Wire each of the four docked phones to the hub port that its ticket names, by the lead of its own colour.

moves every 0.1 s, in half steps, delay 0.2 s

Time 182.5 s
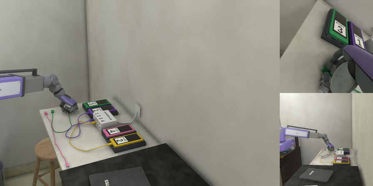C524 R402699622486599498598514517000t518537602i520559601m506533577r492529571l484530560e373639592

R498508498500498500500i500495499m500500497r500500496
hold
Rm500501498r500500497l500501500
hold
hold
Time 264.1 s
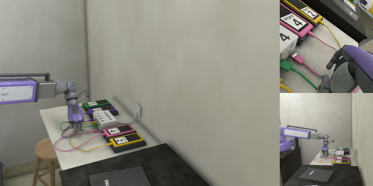C524 R431692562504600509539507408003t517532604i518563605m507537587r492532578l482532570e399634563

R498530498500500502500
R500522498
R500512498
Ri500501501
Rt500503500i500498501
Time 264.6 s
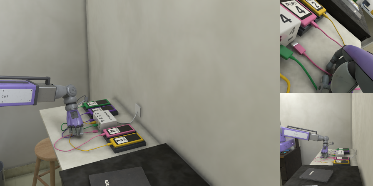C524 R429698561500600507541506409002t517532604i518563604m507537587r492532578l482532570e398640563

Rt500505500i500497501
hold
Rt500504500i500497501
Ri500497501
Rt500502500i500497501
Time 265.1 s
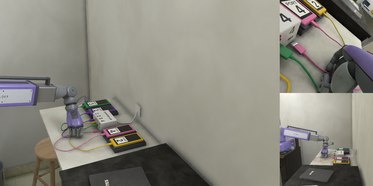C524 R429699561500600507541506409000t517536604i519559602m507537587r492532578l482532570e398640563

Rt500502500i500497500
Rt500503500i500497500
Rt500503501i500497500
Rt500503501i500497500
Rt500503501i500496500
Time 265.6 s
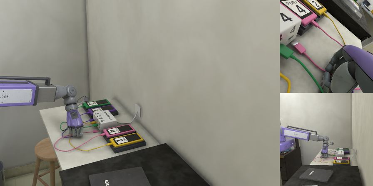C524 R429699561500600507541507409000t517539603i520554602m507537587r492532578l482532570e398640563

Rt500503501
Rt500500501i500499500
Rt501502499i501497498m500499499r500499498l501500500
Rt501505497i501495496m500498496r500499496l501499496
Ri501495497l502499496
Rm500498496r500499496
Rm500498496r500499496l502500496
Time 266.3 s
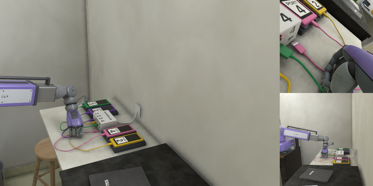C524 R429699561500600507541507409000t518539603i520553602m507536586r492531577l482532569e398640563

Rm500498496r500499496l501499496
Rm500499496r500499496
R500504498m500499496r500499496l501499496
Rm500499496r500499496
Rm500499496r500499496l501500497
Rm500499496r500499496
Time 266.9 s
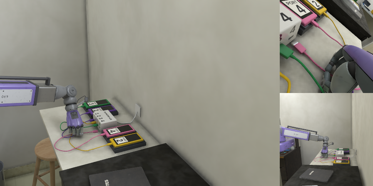C524 R429699562500600507541507409000t518540603i520553602m507533578r492529570l484530561e398640563

Rm500499496r500499496l500501498
Rr500500496
Rm500500497l500501499
R501502496m500501498
R500496488500498500500m500501498r500501497
R496490477500494500500
R493486467500492502500
R490486462500492502500
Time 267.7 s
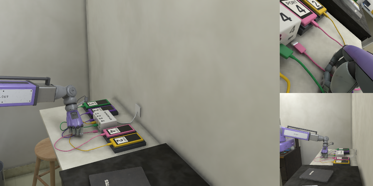C524 R429699561500600507541507409000t518540603i520553602m507532571r492528565l483531557e398640563

R488490460500492502500
R486494457498494502500
R484498459497496504500
R485502465497496504500
R491502478
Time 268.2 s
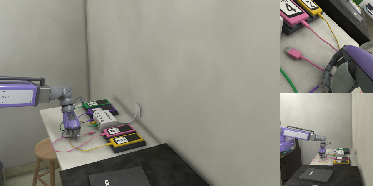C524 R426697553498600507547507412000t518540603i520553603m507532570r493529564l483531556e394638554

R498500489
hold
hold
Rr499500499
Rt500502499i500498499m500500503r499500502l501500503
Rt500498500i499504500m500502507r499501506l500500505
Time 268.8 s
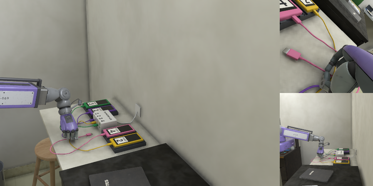C524 R424697547496600505549506413000t518540603i520553603m507532570r493529564l483531556e392638550

Rt500495502i499508501m499501512r500500509l500500511
Rt500495501i499508502m499503513r499502510l499501511
hold
Rm500503505r500501503l500501505
Rr500501502
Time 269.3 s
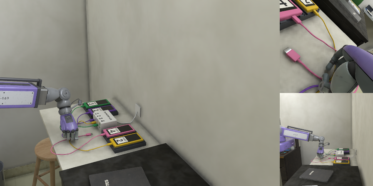C524 R424697547496600505549506413000t517535604i519560604m506534583r492530575l482531567e392638550

Rl500501502
Rm500500501
R500496498
R510488504501498496500
R520480511501496494500
R537484522499496494500
R548490532499496496500
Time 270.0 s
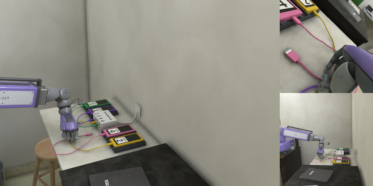C524 R425696548497600505549506413000t518534604i519562605m506536587r491532579l482532570e392637550

R548496532
R540498527501498496500
R524500514
R509500506500498498500
R500498498
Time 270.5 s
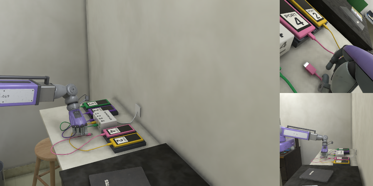C524 R435694555500600505552504414000t518534604i519562605m506536587r491532579l482532570e400636557

hold
hold
hold
R498500498
hold
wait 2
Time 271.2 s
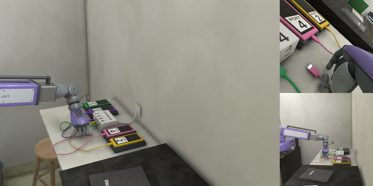C524 R436694556501600505552503415000t518534604i519562605m506536587r491532579l482532570e401637558

R498498500500506500500
R498498502500514500500
R499500506500524500500
R499502506500528500500
R499506506500528500500
R497510504502524500500
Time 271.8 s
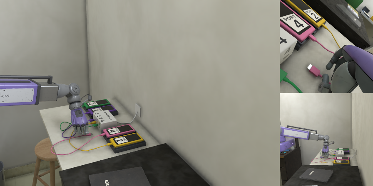C524 R436694557502600504542503409000t518534604i519562605m506536587r491532579l482532570e402637560

R497518504502514500500
R500522500
R500520498
R500514498
R500510498
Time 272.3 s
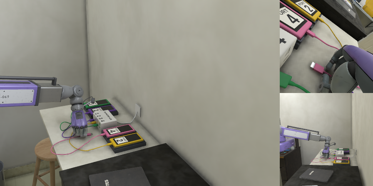C524 R436698558503600505529504404000t518534604i519561605m506536587r491532579l482532570e406640563

R500508500500500502500t500502500i500499501
R500508500t500505500i500497501
hold
Ri500497500
Ri500497501
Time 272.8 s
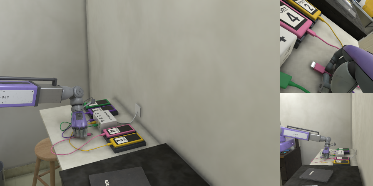C524 R436699557502600504529503404000t517536603i519559603m506536587r491532579l482532570e406641564

Rt500502501i500497500
Rt500502501i500497500
Rt500498501i500501501
Rt500501500i500498500m500500499r500499498l501500499
Rt501502499i501497499m500498496r500499496l501499496
Rl502499496
R500506498t500503499m500498496r500499496l502499496
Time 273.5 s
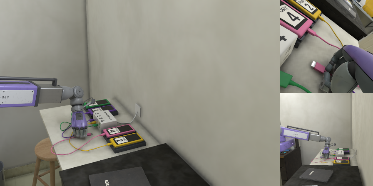C524 R436699558502600504529503404000t517539602i520555602m506536587r491532578l482532570e406641564

Rt500503500i500497499m500498496r500499496l501499496
Rm500498496r500499496l501499496
Rm500499496r500499496l501499496
R500506498m500499496r500499496l501500497
hold
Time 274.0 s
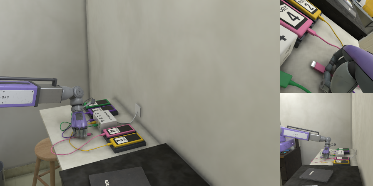C524 R436699558502600504529503404000t518540602i520554602m507533581r492530573l483531563e406641564

Rm500499496r500499496l500501499
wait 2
R500500498m500501498r500500497l500500499
R500496498
R500490498502498500500
R500484498t501503499m500500499r500501498l501500501
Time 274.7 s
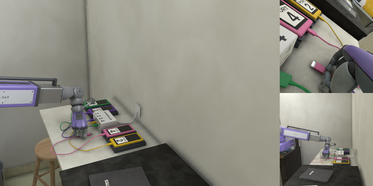C524 R436699558502600504529503404000t517540603i520554602m507532574r492529567l483531559e406641564

R500480500504496499500i501497498r500501498
R500480500506494499500t500503499
R500486498506494499500r500500498
R500494498t500503499i500498499
hold
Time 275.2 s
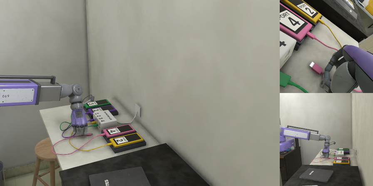C524 R436695558502600508532506406000t518541603i520552601m507533573r492529566l483531558e405638562

hold
hold
R500498498498508500500
R500498500498514500500t500501499i500499500m500500502r499500500l500500502
R500500502498518502500t500498500i499504501m500502505r499500504l500501505
R500500500496518501500t500494501i499508502m500501507r499502510l499501510
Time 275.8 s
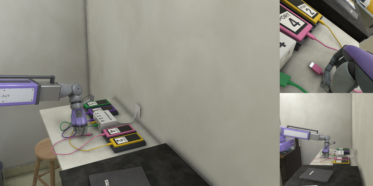C524 R436695558502600508533507406000t517541603i520552602m507533573r492529566l483531558e405637562

R502500500496518501500t500493502i498508502m499503511l500501507
R502500500496516499500i499505502r500502506l500500504
R500508498498512500500t500498500m500502507r500501503l500501502
R500516498l500501504
R500518498m500501502
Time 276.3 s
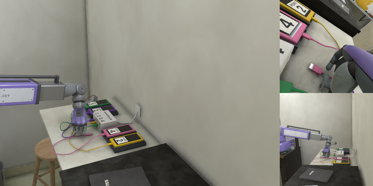C524 R436695559503600504516504401000t517535605i519560604m506535583r491531576l482532566e409638566

R500514498
hold
Ri500501500l500500501
Rt500502500i500499500
Rt500505500i500496500
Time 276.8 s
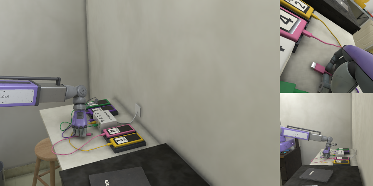C524 R436698558503600504514503401000t517535604i519560604m506536587r491532578l482532570e410641566

hold
Rt500504500i500496500
Ri501496499
Ri501496499
Rt500499500i500498499
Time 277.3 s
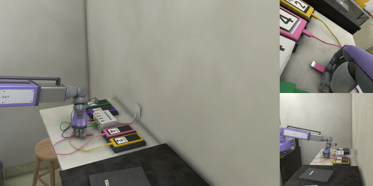C524 R436699558503600504514503401000t517539604i519557603m506536587r491532579l482532570e410641566

Rt500500499i500498499m500500499r500499498
Rt501502498i501496497m500498496r500499496l501499497
R498500498t501503498l501499496
Ri501496498m500498496r500499496l502499496
Rm500498496r500499496l501499496
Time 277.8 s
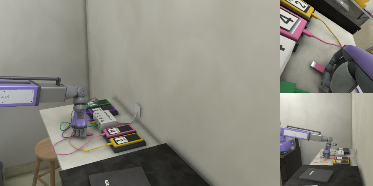C524 R436699558503600504514503401000t518539603i520554603m506535585r491531577l482532568e410641566

R500500498m500498496r500499496l501499496
Rt500503499m501499496r500499496
Rm501499496r500499496l501500497
Rm500499496r500499496
Rm500499496r500499496l501501498
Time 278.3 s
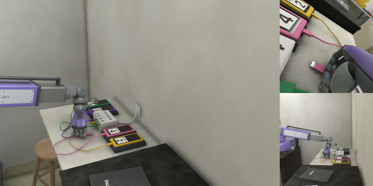C524 R436699558503600504514503401000t518540603i520554602m507533579r492530572l483530562e410641566

hold
Rt500504499i500496498m500500498r500500496l500501499
hold
Rm500501498
R500498498
R500496498
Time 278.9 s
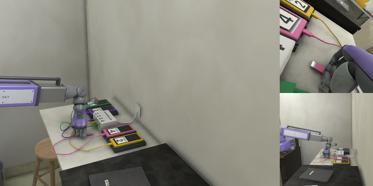C524 R436699558503600504514503401000t518540603i520553603m507532574r492529567l483531559e410641566

R500494498
R498492498r500500497
R498490498
R500488498
R500488498
